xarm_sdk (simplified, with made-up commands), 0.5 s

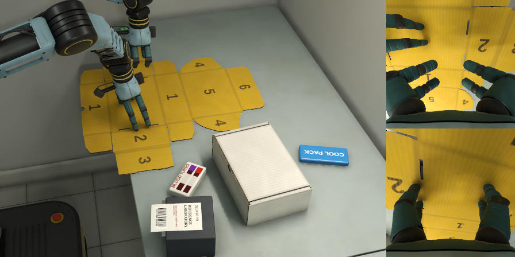R 462 18 18, 13 2 -99, -21 98 -1, 112, tips 19 -63 132, 19 67 131, -19 66 131, -19 -66 131. L 506 160 82, -7 -7 -100, 0 100 -7, 39, tips 19 28 112, 19 -28 112, -19 -28 112, -19 28 112. Base. Camera 386 -1134 1003, 16 72 -68, 97 -22 -1
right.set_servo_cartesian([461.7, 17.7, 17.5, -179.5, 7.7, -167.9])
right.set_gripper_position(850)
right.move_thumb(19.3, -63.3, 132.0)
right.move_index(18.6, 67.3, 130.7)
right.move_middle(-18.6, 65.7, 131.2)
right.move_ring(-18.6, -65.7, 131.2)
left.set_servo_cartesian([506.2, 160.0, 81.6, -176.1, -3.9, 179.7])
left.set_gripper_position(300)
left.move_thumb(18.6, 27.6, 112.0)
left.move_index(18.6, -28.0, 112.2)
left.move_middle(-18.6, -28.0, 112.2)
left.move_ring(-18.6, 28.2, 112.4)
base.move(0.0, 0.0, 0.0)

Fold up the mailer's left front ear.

right.set_servo_cartesian([461.3, 17.7, 11.8, -180.1, 7.9, -167.9])
right.set_gripper_position(749)
right.move_thumb(18.9, -63.1, 132.1)
right.move_index(18.6, 58.6, 134.2)
left.set_servo_cartesian([506.5, 162.8, 81.0, -176.1, -4.0, 179.8])
left.set_gripper_position(297)
left.move_thumb(18.6, 27.8, 112.1)
left.move_index(18.6, -28.3, 112.0)
left.move_middle(-18.6, -28.3, 112.1)
left.move_ring(-18.6, 28.2, 111.9)
base.move(0.0, -30.3, 0.0)
